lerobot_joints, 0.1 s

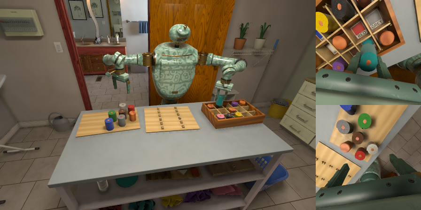R joints 97 89 -72 116 -131 132 -161, 371 -451 1032, -1 0 -100, -65 -76 1, 110. L joints 96 62 -84 118 127 -114 51, 438 278 956, 0 0 -100, -68 -73 0, 41. Torso joints 280. Base. Camera 1324 -359 1492, -83 15 -53, 16 99 2
{"right_j1.pos": 97.5, "right_j2.pos": 89.3, "right_j3.pos": -71.9, "right_j4.pos": 115.9, "right_j5.pos": -131.3, "right_j6.pos": 132.4, "right_j7.pos": -160.7, "right_grip.pos": 100, "left_j1.pos": 96.1, "left_j2.pos": 61.6, "left_j3.pos": -84.4, "left_j4.pos": 118.4, "left_j5.pos": 126.9, "left_j6.pos": -113.8, "left_j7.pos": 51.5, "left_grip.pos": 37, "t1.pos": 280.4, "forward.pos": 0.0, "left.pos": 0.0, "turn_left.pos": 0.0}

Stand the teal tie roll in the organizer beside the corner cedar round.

{"right_j1.pos": 97.5, "right_j2.pos": 89.3, "right_j3.pos": -71.9, "right_j4.pos": 115.9, "right_j5.pos": -131.3, "right_j6.pos": 132.4, "right_j7.pos": -160.7, "right_grip.pos": 100, "left_j1.pos": 91.3, "left_j2.pos": 61.6, "left_j3.pos": -84.6, "left_j4.pos": 118.5, "left_j5.pos": 120.7, "left_j6.pos": -109.8, "left_j7.pos": 49.3, "left_grip.pos": 37, "t1.pos": 280.4, "forward.pos": 0.0, "left.pos": 0.0, "turn_left.pos": 0.0}
